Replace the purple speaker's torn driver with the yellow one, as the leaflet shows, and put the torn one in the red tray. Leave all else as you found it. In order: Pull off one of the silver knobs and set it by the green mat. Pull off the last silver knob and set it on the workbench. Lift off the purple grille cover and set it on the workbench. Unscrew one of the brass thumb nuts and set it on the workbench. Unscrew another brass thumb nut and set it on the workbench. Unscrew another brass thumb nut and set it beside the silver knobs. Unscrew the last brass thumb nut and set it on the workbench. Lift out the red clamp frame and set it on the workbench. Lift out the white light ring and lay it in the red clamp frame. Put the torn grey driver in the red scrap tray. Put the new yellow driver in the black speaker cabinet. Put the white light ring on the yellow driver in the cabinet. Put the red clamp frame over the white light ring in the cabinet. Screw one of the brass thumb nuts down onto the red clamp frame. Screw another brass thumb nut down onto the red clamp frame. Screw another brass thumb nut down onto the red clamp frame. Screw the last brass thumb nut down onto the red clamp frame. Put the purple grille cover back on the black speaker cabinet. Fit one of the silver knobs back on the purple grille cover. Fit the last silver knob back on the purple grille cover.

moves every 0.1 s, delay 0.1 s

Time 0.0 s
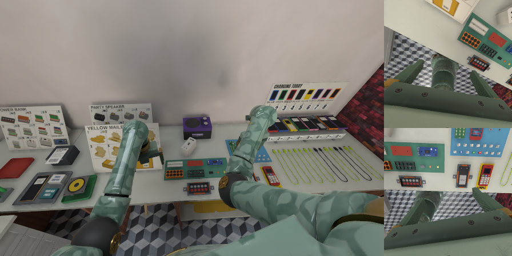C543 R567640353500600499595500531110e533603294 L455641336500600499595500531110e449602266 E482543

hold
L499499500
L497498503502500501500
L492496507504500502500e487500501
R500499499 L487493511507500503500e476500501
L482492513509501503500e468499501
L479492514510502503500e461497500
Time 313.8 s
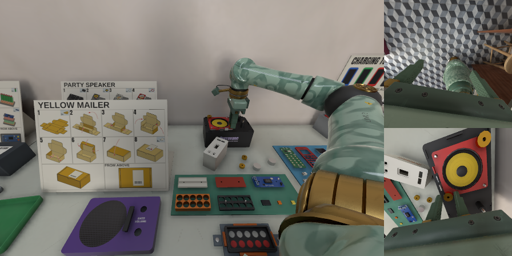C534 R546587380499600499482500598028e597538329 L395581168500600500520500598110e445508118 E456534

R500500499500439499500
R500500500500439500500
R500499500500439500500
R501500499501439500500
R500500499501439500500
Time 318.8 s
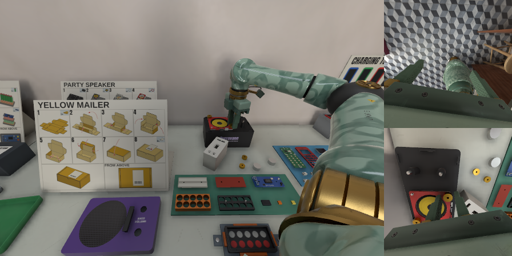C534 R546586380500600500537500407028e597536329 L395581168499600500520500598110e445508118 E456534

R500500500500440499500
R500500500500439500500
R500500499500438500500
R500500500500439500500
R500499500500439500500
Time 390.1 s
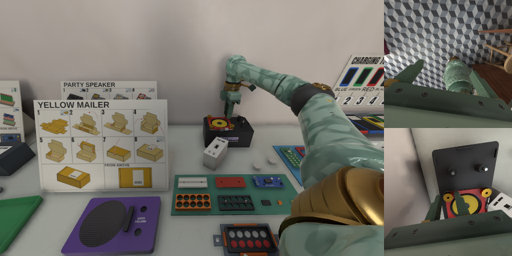C534 R545586401500600500520500402028e582540339 L395581168500600500520500598110e445508118 E456534

R500499500500444499500
R500499500500442499500
R500500500500442500500
R501500499501443500500
R501499499501443500500
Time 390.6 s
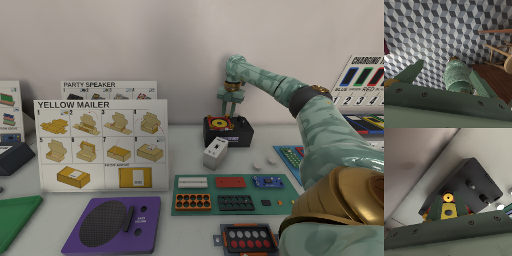C534 R545586402500600500594500465028e582542339 L395581168500600500520500598110e445508118 E456534

R501499500500443499500
R500500500500442499500
R499500500500442500500
R500499500500442500500e500501499
R500499500500442500500
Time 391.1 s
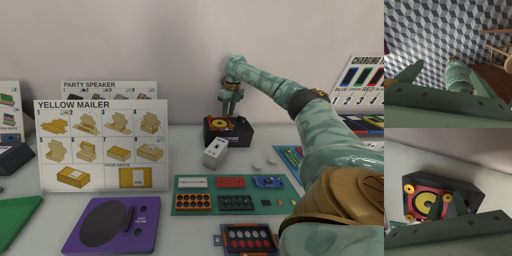C534 R545586402500600500577500564028e581544339 L395581168500600500520500598110e445508118 E456534

R500499500501442500500
R501500499501442499500
R501500499501442499500
R501499500500443499500
R500499500500443500500
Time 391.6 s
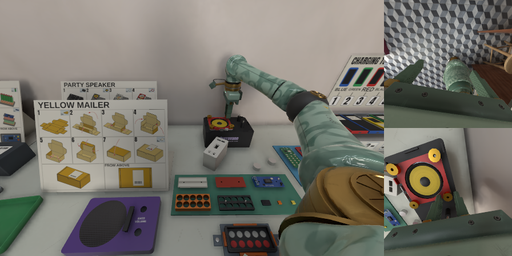C534 R545587401500600500482500598028e581546340 L395581168500600500520500598110e445509118 E456534

R500500500500447500500
R500501500501466500500
R500502500501486500500
hold
R501501499500501500488
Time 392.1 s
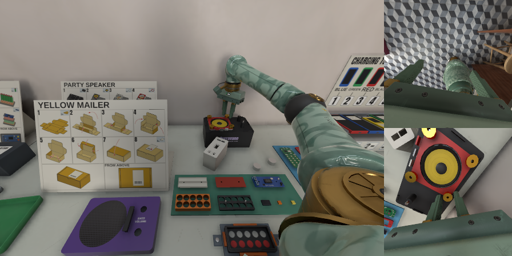C534 R545587402500600500428500569028e581547340 L395581168500600500520500598110e445509118 E456534

R501500500500505500500
R500500500500511500500e500495501
R500500500500529500500
R500500500499548500493
R500500500499557501500
